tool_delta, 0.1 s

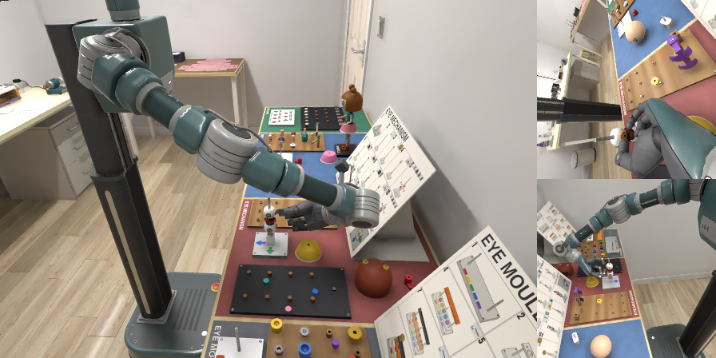R 1 509 672, -99 12 -2, 6 59 81, 9, tips 18 30 107, 18 64 108, 6 43 71, -10 41 64, -22 40 57. Base. Camera 615, -2 52 85, 100 4 0

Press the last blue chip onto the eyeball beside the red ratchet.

R498499493498499500501t500500500i500501501m500500502r500500502l500500501 B500500500
